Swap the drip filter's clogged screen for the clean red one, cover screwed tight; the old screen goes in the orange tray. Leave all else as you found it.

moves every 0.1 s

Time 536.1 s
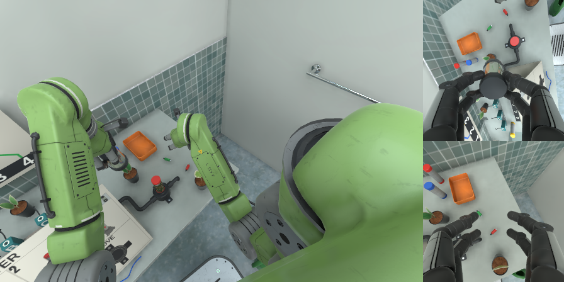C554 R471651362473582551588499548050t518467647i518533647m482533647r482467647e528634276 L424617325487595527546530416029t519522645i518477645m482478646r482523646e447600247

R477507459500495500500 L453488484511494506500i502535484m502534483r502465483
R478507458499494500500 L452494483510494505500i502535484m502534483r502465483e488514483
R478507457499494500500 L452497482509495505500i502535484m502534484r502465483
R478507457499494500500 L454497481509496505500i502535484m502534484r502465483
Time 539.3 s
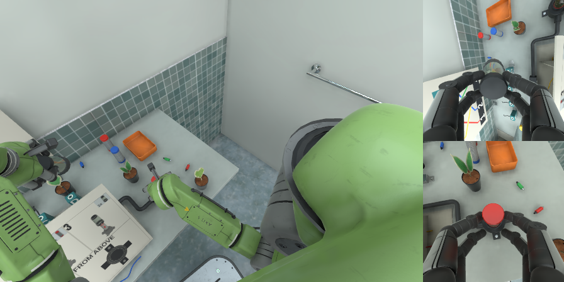C554 R452675327465582545579500561030t518477647i518523647m482522647r482478647e540640263 L389613313472584546550554433029t519522645i518477645m482478646r482523645e437612236

Rt500512496i500482494m500483494r500517494 Li503535484m503534483r503465483
Rt500518492i500473488m500475489r500525489 Li503535484m503534483r503465483
Li503535484m503534483r503465483
Rt500520492i500472488m500487494r500513494 Li503535484m503534483r503465483
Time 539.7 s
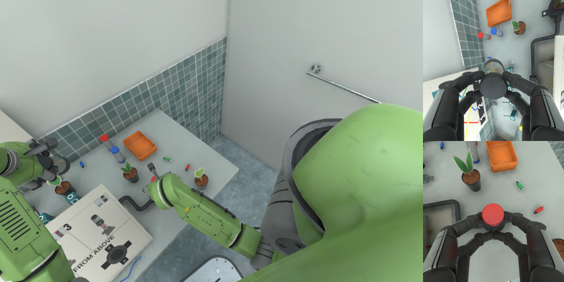C554 R452675327465582545579500561026t518479646i518521646m482506641r482494641e540640263 L389613313472584546550554433029t519522645i518477645m482478646r482523645e437612236

Rt500520493m500490496r500511496 Li503535483m503534483r503465483
Li503535483m503534483r503465483
Li503535484m503534483r503465483
Li503535484m503534483r503465483
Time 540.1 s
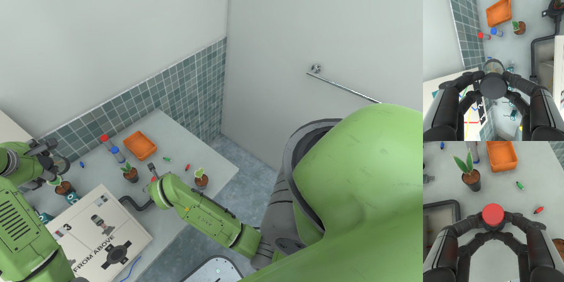C554 R452675327465582545579500561026t518479646i518521646m482506641r482495642e540640263 L389613313472584546550554433029t519522645i518477645m482478646r482523645e437612236

R500494499 Li503535483m503534483r503465483
R500486499t500518493i500474490m500490496r500509496 Li503535483m503534483r503465483
R501478499 Li503535483m503534483r503465483
R501472499i500475490m500491496r500508496 Li503535483m503534483r503465483
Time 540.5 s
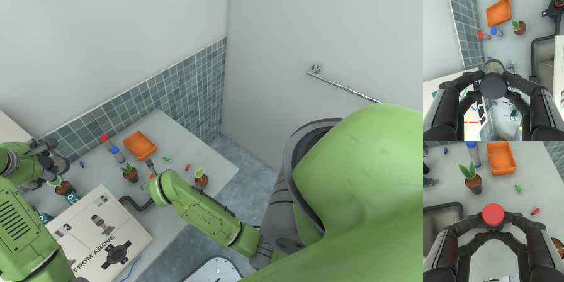C554 R452668326465582545579500561026t518479646i518521646m482506642r482495642e539639264 L389613313472584546550554433029t519522645i518477645m482478646r482523645e437612236

R501464500m500492496r500507496 Li503535483m503534483r503465483
R501457500t500517494i500476491m500493497 Li503535483m503534483r503465483
R500458499t500516494r500506497 Li503535483m503534483r503465483
R500467499 Li503535483m503534483r503465483
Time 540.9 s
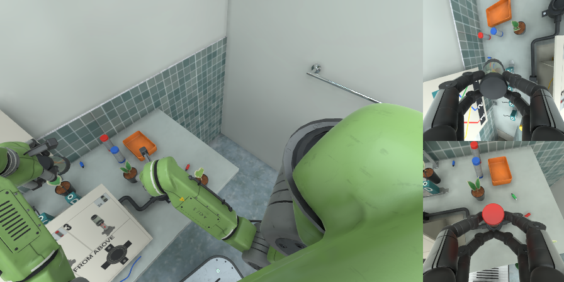C554 R452651326465582545579500562027t518479646i518521646m482506642r482494642e535635266 L389613313472584546550554433029t519522645i518477645m482478646r482523645e437612236

R500479499i500477491 Li503535483m503534483r503465483
R501491499 Li503535483m503534483r503465483
Li503535483m503534483r503465483
Li503535483m503534483r503465483
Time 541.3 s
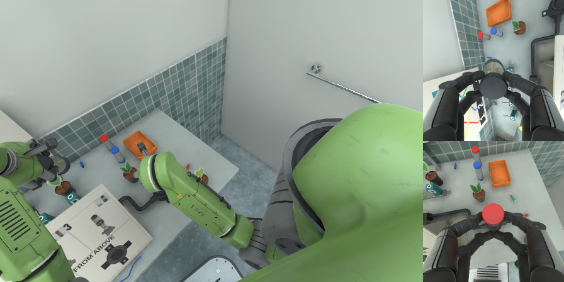C554 R452647326465582545579500561027t518479646i518522646m482506642r482494642e533634267 L389613313472584546550554433029t519522645i518477645m482478646r482523645e437612236

Li503535483m503534483r503465483
Li503535483m503534483r503465483 B503500500
Li503535483m503534483r503465483 B512502500
Li503535483m503534483r503465483 B525505499
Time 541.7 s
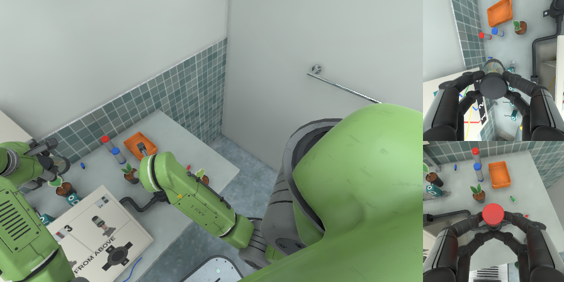C554 R451647327465582545579500561027t518479646i518522646m482506642r482494642e532634268 L388613314471584547550555433029t519522645i518477645m482478646r482523645e436613237

Li503535483m503534483r503465483 B536507499
Li503535483m503534483r503465483 B544508499
L495503505i503535483m503534483r503465483 B547508499
Li503535483m503534483r503465483 B545508499
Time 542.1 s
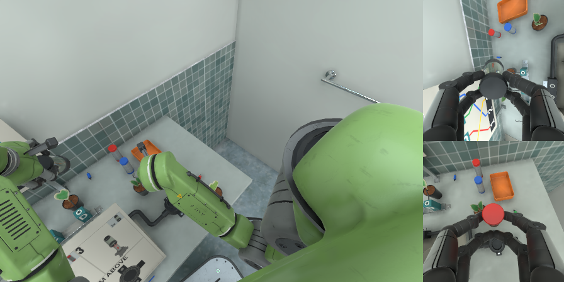C554 R452648326465583544579500561027t518479646i518522646m482506642r482494642e535634265 L389614314472584546551554433029t519522645i518477645m482478646r482523645e440612234

Li503535483m503534483r503465483 B538507499
Li503535483m503534483r503465483 B529505499
Li503535483m503534483r503465483 B516503500
Lt499476489i503535483m503534483r503465483
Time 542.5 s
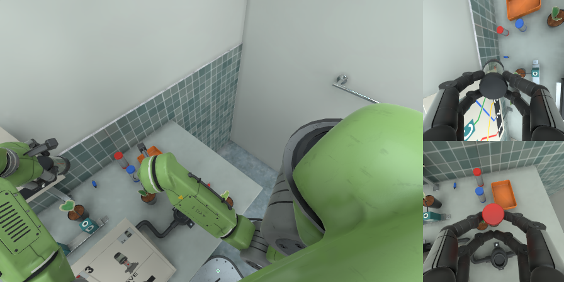C554 R453648325465583544579500561027t518479646i518522646m482506642r482494642e535634265 L390613312472584546551554433029t519522645i518477645m482478646r482523645e439612234

Li503535483m503534483r503465483
Li503535483m503534483r503465483
Li503535483m503534483r503465483
Li504535483m504534483r503465483
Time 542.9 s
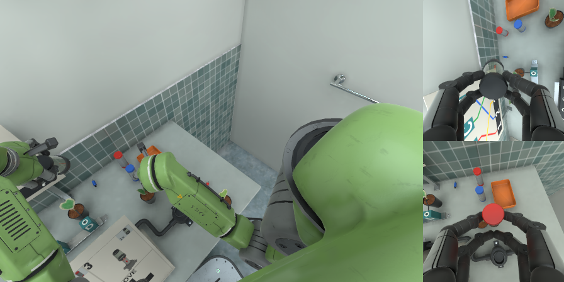C554 R451647327465582545579500561027t518479646i518522646m482506642r482494642e532634268 L389613314471584546550554433029t519522645i518477645m482478646r482523645e436612237

Li504535483m504534483r504465483
Li504535483m504534483r504465483
Li504535483m504534483r504465483
Li504535483m504534483r504465483
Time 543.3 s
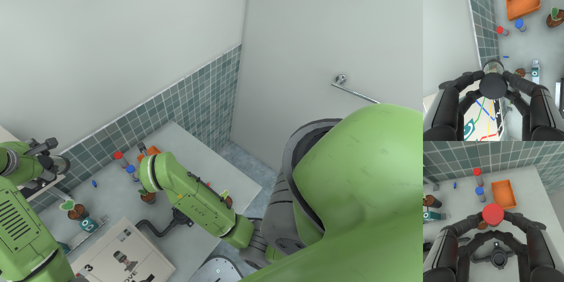C554 R452648326465583545579500561027t518479646i518522646m482506642r482494642e533634267 L389613313472584546551554433029t519522645i518477645m482478646r482523645e437612236

Li504535483m504534483r504465483
R499503504 Li504535483m504534483r504465483
R495510515 Li504535483m504534483r504465483
R491516526 Li504535483m504534483r504465483
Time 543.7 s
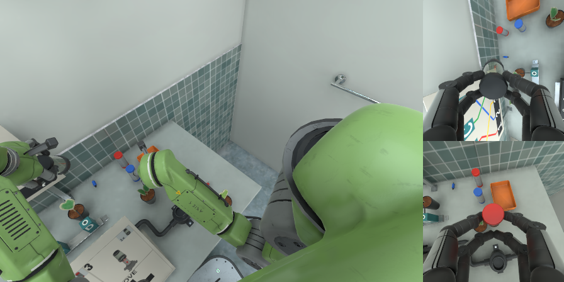C554 R450651331465583544579500561027t518479646i518522646m482506642r482494642e531635268 L389613314472584546550554433029t519522645i518477645m482478646r482523645e437612237

R488521534500501500500 Li504535483m504534483r504465483
R487525538 Li504535483m504534483r504465483
R487526540 Li504535483m504534483r504465483
R487525540 Li504535483m504534483r504465483
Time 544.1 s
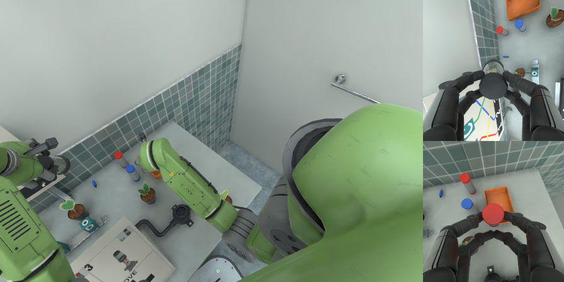C554 R444662348466583544579500561027t518479646i518522646m482506642r482494642e524636274 L389613314472584546550554433029t519522645i518477645m482478646r482523645e437612236

R487524538501501501500 Li504535483m504534483r504465483
R489521534 Li504535483m504534483r504465483
R492516526 Li504535483m504534483r504465483
R495510516 Li504535483m504534483r504465483
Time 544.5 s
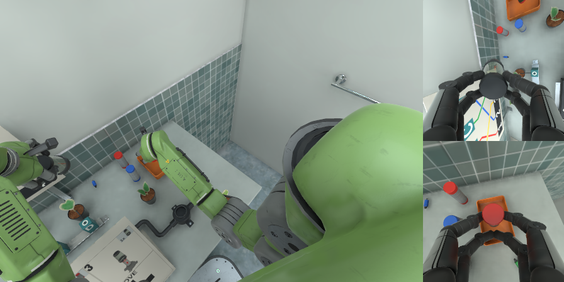C554 R439670361466583545580500560027t518479646i518522646m482506642r482494642e517636282 L389613313472584546550554433029t519522645i518477645m482478646r482523645e437612236

R499503506 Li504535483m504534483r504465483
Li504535483m504534483r504465483
Li504535483m504534483r504465483
Li504535483m504534483r504465483
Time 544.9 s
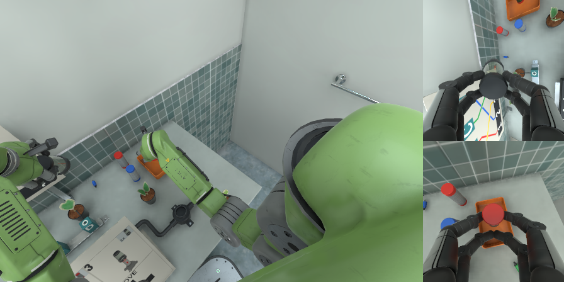C554 R439671362466582545580500560027t518479646i518522646m482506642r482494642e516636283 L389613313472584546550554433029t519522645i518477645m482478646r482523645e437612236

Li504535483m504534483r504465483
Li504535483m504534483r504465483
R500505500 Li504535483m504534483r504465483
R500516500 Li504535483m504534483r504465483
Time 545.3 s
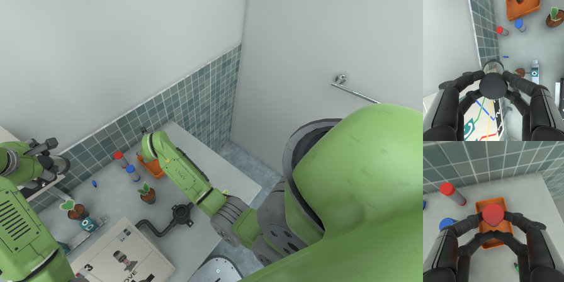C554 R439673362466582545580500560027t518479646i518522646m482506642r482494642e516636283 L389613313472584546551554433029t519522645i518477645m482478646r482523645e437612236

R500524499 Li504535483m504534483r504465483
R500526499501501500500 Li504535483m504534483r504465483
R500521500 Li504535483m504534483r504465483
R501514500 Li504535483m504534483r504465483
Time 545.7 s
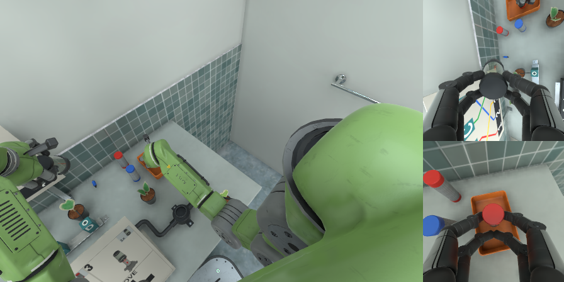C554 R439683363467582546580500559027t518479646i518522646m482506642r482494642e517638282 L389613313472584546550554433029t519522645i518477645m482478646r482523645e437612236

R501507499 Li504535483m504534483r504465483
R501502499 Li504535483m504534483r504465483
Li504535483m504534483r504465483
Li504535483m504534483r504465483
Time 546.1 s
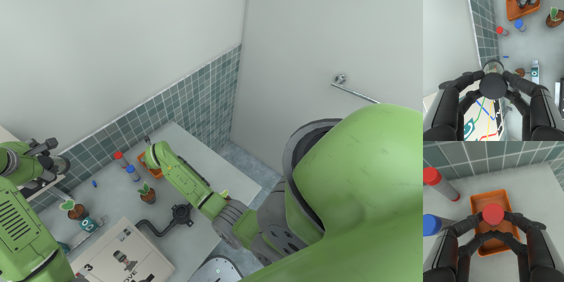C554 R439684363466582546580500559027t518479646i518522646m482506642r482494642e517638282 L389613313472584546550554433029t519522645i518477645m482478646r482523645e437612236

Li504535483m504534483r504465483
Rt500509497i500487496m500496498r500504498 Li504535483m504534483r504465483
Rt500501500i500499500m500499500r500501500 Li504535483m504534483r504465483
Rt500499500i500501500m500501500r500499500 Li504535483m504534483r504465483
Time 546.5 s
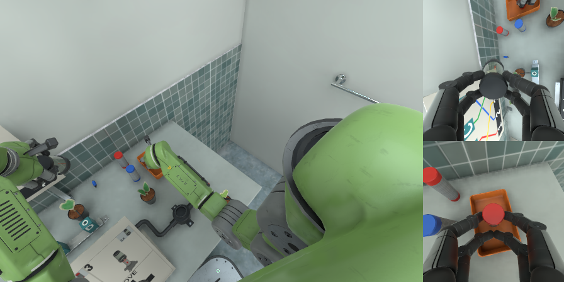C554 R439684363466582546580500559029t518478647i518523647m482507642r482493642e517638282 L389613313472584546550554433029t519522645i518477645m482478646r482523645e437612236

R501499499t500498500i500501500m500502500r500499500 Li504535483m504534483r504465483
Rt500498500i500501500m500502500r500498500 Li504535483m504534483r504465483
Rt500498500i500502500m500503500r500497500 Li504535483m504534483r504465483
Rt500493500i500507500m500514502r500486502 Li504535483m504534483r504465483
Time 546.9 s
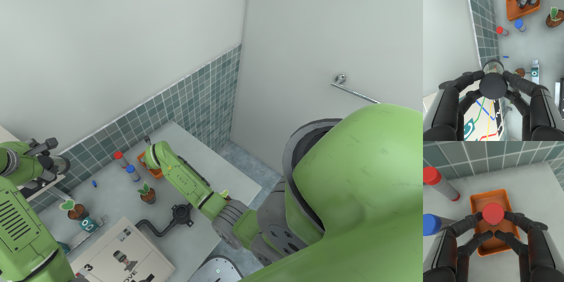C554 R439684362466582546580500559034t518475647i518525647m482510642r482491642e517638282 L389613313472584546550554433029t519522645i518477645m482478646r482523645e437612236

Rt500490500i500510500m500521504r500479504 Li504535483m504534483r504465483
R500493500t500493500i500507500m500520504r500480504 Li504535483m504534483r504465483
R500482500m500513502r500487502 Li504535483m504534483r504465483
R500471499r500493501 Li504535483m504534483r504465483
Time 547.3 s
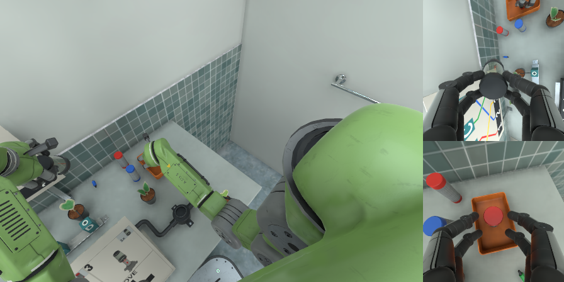C554 R439679363466582546580500559050t518467647i518533647m482530646r482470646e517638282 L389613313472584546550554433029t519522645i518477645m482478646r482523645e437612236

R499464499m500503500 Lt498476489i504535483m504534483r504465483
R493460499r500498500 Li504535483m504534483r504465483
R482459499 Li504535483m504534483r504465483
R470467499500499500500m500501500 Li504535484m504534483r504465484
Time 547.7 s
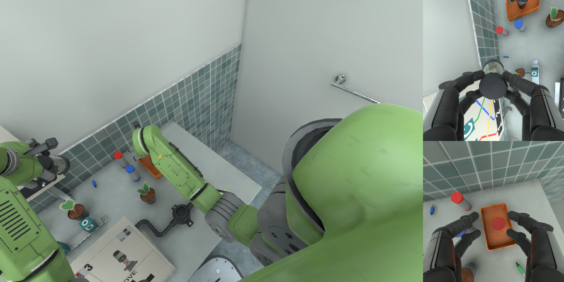C554 R433662363466582546580500560050t518467647i518533647m482532646r482467647e512634285 L389613314472584546550554433029t518522645i518477645m482478646r482523645e437612236

R459481498 Li504535484m504534483r504465484
R454494497500499500500 Li504535484m504534483r504465484
R451499497 Li504535484m504535483r504465484
R456508497500499501500 Li504535484m504535483r504465484
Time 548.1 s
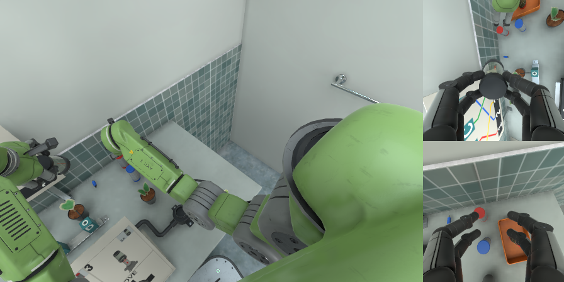C554 R413660362466582546580499561050t518467647i518533647m482533646r482467647e499627291 L389613313472584546551554433029t518522645i518477645m482478646r482523646e438612236

R465521497 Li504535484m504534483r504465484
R476528497 Li504535484m504534483r504465484
R488526498 Li504535484m504534483r504465484
R497518499 Li504535484m504535483r504465484
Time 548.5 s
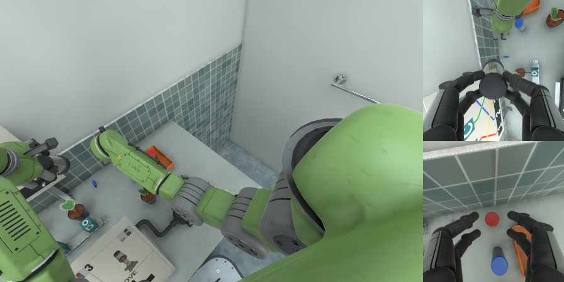C554 R404671361466582545579500561050t518467647i518533647m482533646r482467647e491625293 L389613313472584546551554433029t518522645i518477645m482478646r482523646e438612236

R501509499 Li504535484m504535483r504465484
R501502499 Li504535484m504534483r504465484
Li504535484m504534483r504465484
Li504535484m504534483r504465484
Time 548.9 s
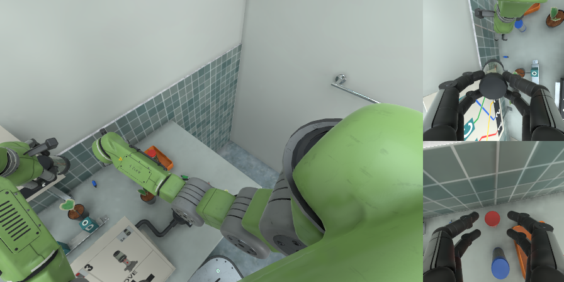C554 R403673361465582545579500561050t518467647i518533647m482533646r482467647e491625292 L389613313472584546550554433029t518522645i518477645m482478646r482523646e437612236

Li504535484m504535483r504465484
Li504535484m504535483r504465484
R501503500 Li504535484m504534483r504465484
R501511499 Li504535484m504534483r504465484
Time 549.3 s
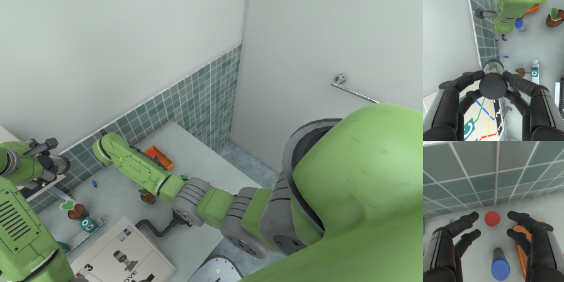C554 R403674361465582545579500561050t518467647i518533647m482533646r482467647e491626292 L389613313472584546551554433029t518522645i518477645m482478646r482523646e438612236

R501517499501499500500 Li504535484m504534483r504465484
R500520499 Li504535484m504535483r504465484
R500521499t500505500i500494500m500495500r500505500 Li504535484m504535483r504465484
R500517499t500511500i500489500m500490500r500511500 Li504535484m504534483r504465484
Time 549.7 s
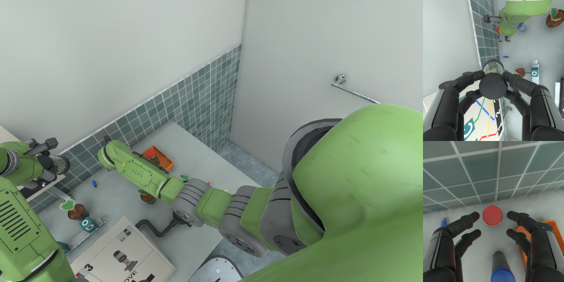C554 R403683361465582546579499562045t518470647i518530647m482531646r482469647e491627292 L389613313472584546551554433029t518522645i518477645m482478646r482523646e438612236

R501511499t500512500i500487500m500488500r500512500 Li504535484m504534483r504465484
Ri500493500m500489500r500511500 Li504535484m504534483r504465484
Rt500505499i500493498m500493499r500506499 Li504535484m504535483r504465484
R501499500t500511496i500484494m500487495r500513495 Li504535484m504535483r504465484
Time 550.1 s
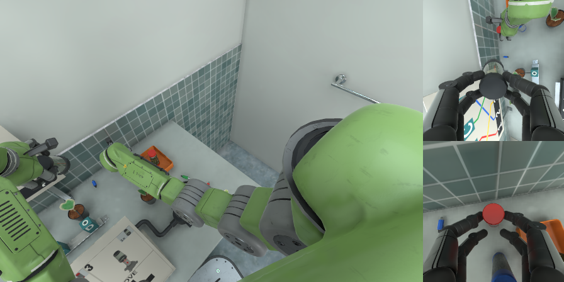C554 R403685361465581546579499562029t518478647i518523647m482519646r482481646e491627292 L389613313472584546550554433029t518522645i518477645m482478646r482523646e438612236

Rt500517493i500474489m500480491r500520491 Li504535484m504534483r504465484
Rt500518492i500474489m500481491r500519491 Li504535484m504534483r504465484
Rt500520492i500471488m500486494r500514494 Li504535484m504534483r504465484
Li504535484m504535483r504465484
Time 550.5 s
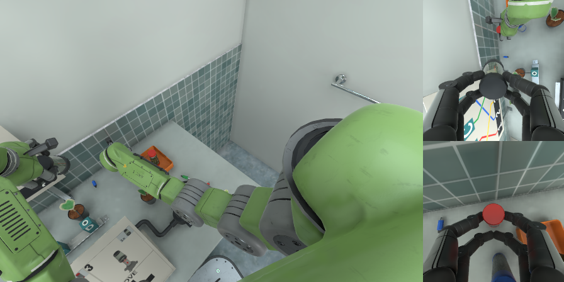C554 R403685361465581546579500562026t518480646i518522646m482506640r482494641e491627292 L389613313472584546551554433029t518522645i518477645m482478646r482523646e438612236

Li504535484m504535483r504465484
Rm500491496 Li504535484m504534483r504465484
Li504535484m504534483r504465484
R501495499 Li504535484m504534483r504465484
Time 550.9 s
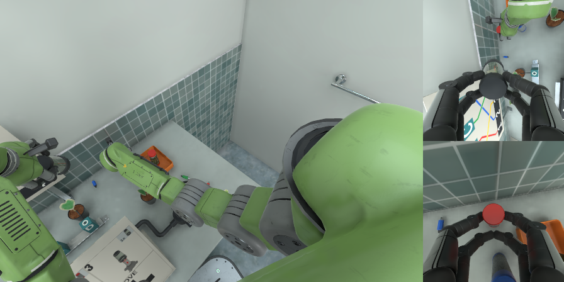C554 R403685361465582546579499562026t518480646i518522646m482506641r482494641e491627292 L389613313472584546551554433029t518522645i518477645m482478646r482523646e438612236

R501487499 Li504535484m504535483r504465484
R501480499 Li504535484m504535483r504465484
R501475500 Li504535484m504535483r504465484
R502469500 Li504535484m504534483r504465484
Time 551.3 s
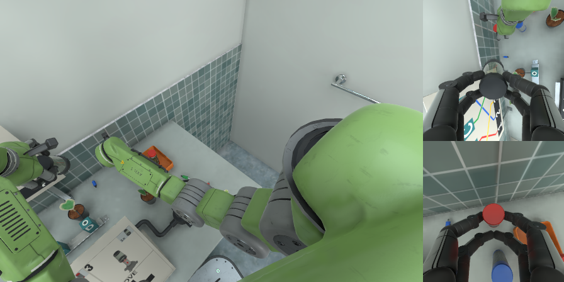C554 R403676361464581546579500562026t518480646i518522646m482506641r482494641e492626292 L389613313472584546551554433029t518522645i518477645m482478646r482523646e438612236

R502460500 Li504535484m504534483r504465484
R501455499 Li504535484m504535483r504465484
R501454499 Li504535484m504535483r504465484
R501459499 Li504535484m504535483r504465484
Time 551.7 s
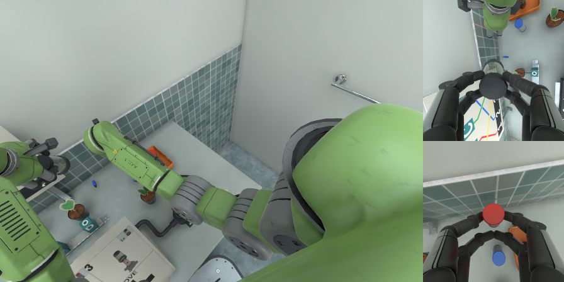C554 R403657361464581546578500562026t518480646i518522646m482506641r482494641e491623293 L389613313472584546551554433029t518522645i518477645m482478646r482523646e438612236

R501468500 Li504535484m504534483r504465484
R501480500 Li504535484m504534483r504465484
R501491500 Li504535484m504535483r504465484
Li504535484m504535483r504465484
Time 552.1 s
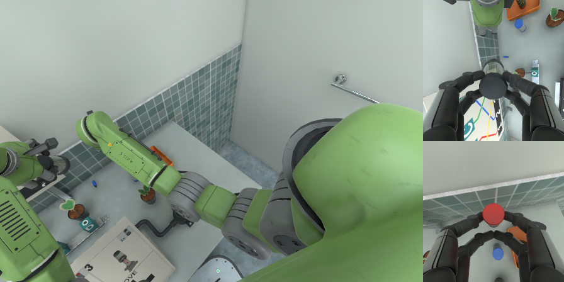C554 R403650361464581546579500562026t518480646i518522646m482506641r482494641e489620294 L389613313472584546551554433029t518522645i518477645m482478646r482523646e438612236

Li504535484m504535483r504465484
Li504535484m504534483r504465484
Li504535484m504534483r504465484 B497499500
R501499499 Li504535484m504535483r504465484 B486497500
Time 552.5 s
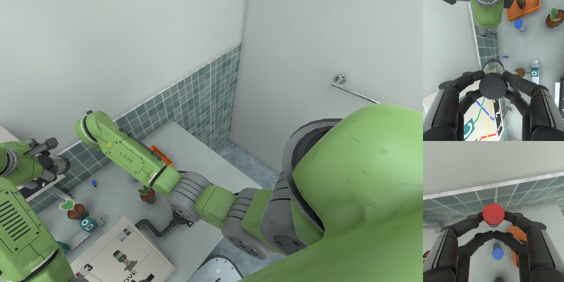C554 R403651361465582546579499562026t518480646i518522646m482506641r482494641e490620293 L390613313472584546551554433029t518522645i518477645m482478646r482523646e438612236

Li504535484m504535483r504465484 B471494501
Li504535484m504535483r504465484 B458491502
Li504535484m504535483r504465484 B450489502
Li504535484m504535483r504465484 B449489502
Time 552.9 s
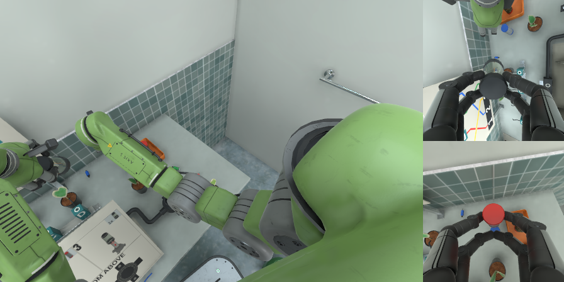C554 R404650360464581546579499562026t518480646i518522646m482506641r482494641e488620295 L390613312472584546550554433029t518522645i518477645m482478646r482523646e436612237

Li504535484m504535483r504465484 B455490501
Li504535484m504535483r504465484 B466492501
Li504535484m504535483r504465484 B481496501
Li504535484m504535483r504465484
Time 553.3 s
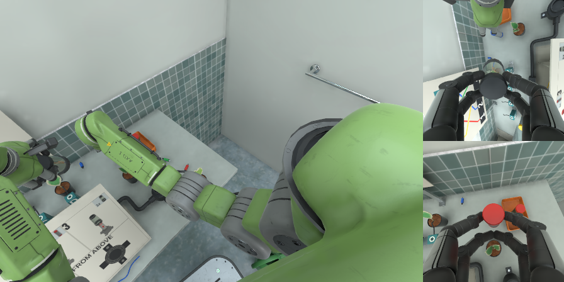C554 R402649362464581546579500562026t518480646i518522646m482506641r482494641e486620296 L388612314471584546550555433029t518522645i518477645m482478646r482523646e435613238

Li504535484m504535483r504465484
R497502501500500500500 Li504535484m504535483r504465484
Li504535484m504535483r504465484
Li504535484m504535483r504465484
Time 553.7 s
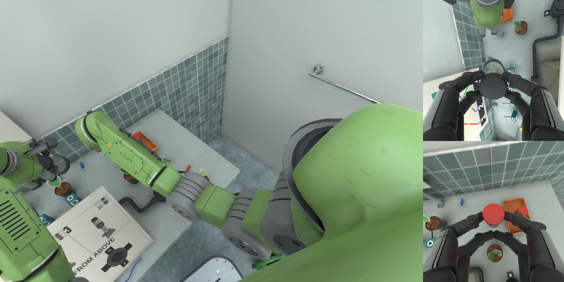C554 R403651360464581546579500562026t518480646i518522646m482506641r482494641e490620293 L390614313472584546551554433029t518522645i518477645m482478646r482523646e439612235

Li504535484m504535483r504465484
R503498499 Li504535484m504535483r504465484
Li504535484m504535483r504465484
Li504535484m504535483r504465484
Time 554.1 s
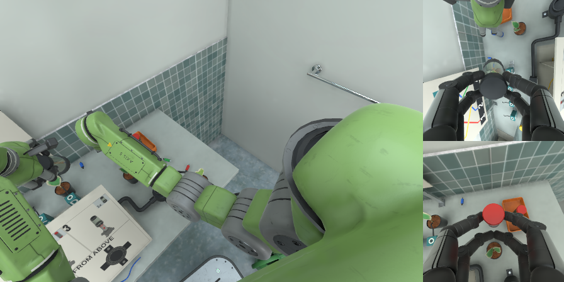C554 R403650361464581546579500562026t518480646i518522646m482506641r482494641e489620294 L389613314472584546550554433029t518522645i518477645m482478646r482523646e437612236

Li504535484m504535483r504465484
R506496495 Li504535484m504535483r504465484
R516490488 Li504535484m504535483r504465484
R526486481 Li504535484m504535483r504465484
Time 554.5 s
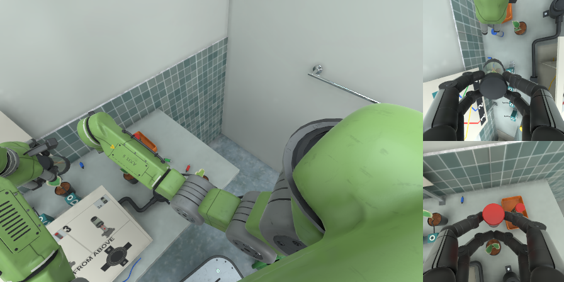C554 R407648358464581546579500562026t518480646i518522646m482506641r482494641e492621292 L390613313472584546551554433029t518522645i518477645m482478646r482523646e438612236

R534486475 Li504535484m504535483r504465484
R539489473 Li504535484m504535483r504465484
R540493472 Li504535484m504535483r504465484
R541497471499501499500t500519493i500472489r500509496 Li504535484m504535483r504465484
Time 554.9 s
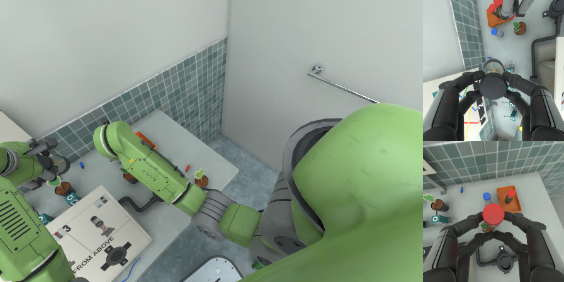C554 R423644346463581546579500562026t518480646i518522646m482506641r482494641e504627284 L389613313472584546551554433029t518522645i518477645m482478646r482523646e437612236

R541500471 Li504535484m504535483r504465484
R540504471 Li504535484m504535483r504465484
R539510472m500492496r500508496 Li504535484m504535483r504465484
R536520474 Li504535484m504535483r504465484
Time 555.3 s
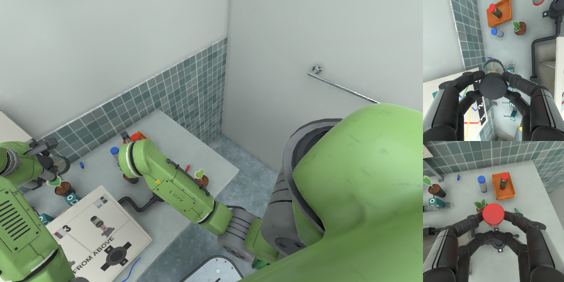C554 R440647334464581546579500561026t518480646i518522647m482506641r482494641e520632274 L389613314472584546551554433029t518522645i518477645m482478646r482523646e437612236

R531531478t500517494i500474490m500493498r500507497 Li504535484m504535483r504465484
R524538482500501500500m500494498 Li504535484m504535483r504465484
R520540485i500475490r500506497 Li504535484m504535483r504465484
R515535489t500517494i500476491 Li504535484m504535483r504465484
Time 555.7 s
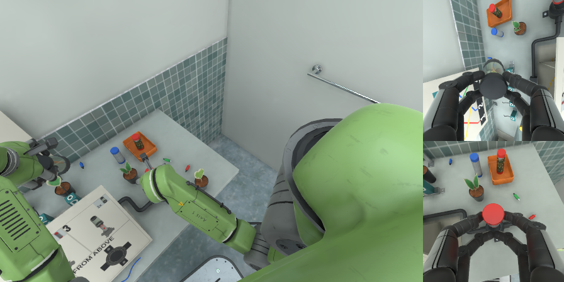C554 R450663327464581546579500561027t518479647i518522647m482506642r482494641e536637266 L389613314472584546550554433029t518522645i518477645m482478646r482523646e437612236

R508528493t500516494m500495498r500505498 Li504535484m504535483r504465484
R503518497i500477492m500496498r500504498 Li504535484m504535483r504465484
Rt500515494i500478492 Li504535484m504535483r504465484
Li504535484m504535483r504465484
